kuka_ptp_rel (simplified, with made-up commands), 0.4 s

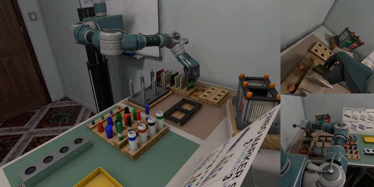R joints 89 12 -96 85 52 -74 80, 620 96 89, 1 0 -100, 100 1 1, 15, tips 15 32 124, 24 62 125, 6 62 125, -10 41 66, -21 39 60. Torso joints 650. Base. Camera 1071 -715 490, -64 62 -46, 72 69 -8

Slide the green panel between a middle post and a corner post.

PTP_REL {A1 -0.11, A2 -0.14, A3 -0.03, A4 -0.28, A5 -0.06, A6 0.12, A7 -0.06}
GRIP(7.9)
SET_thumb({thumb_x -0.1, thumb_y 4.2, thumb_z 0.0})
SET_index({index_x 0.0, index_y -4.7, index_z 0.5})
SET_middle({middle_x 0.0, middle_y -4.1, middle_z 0.0})
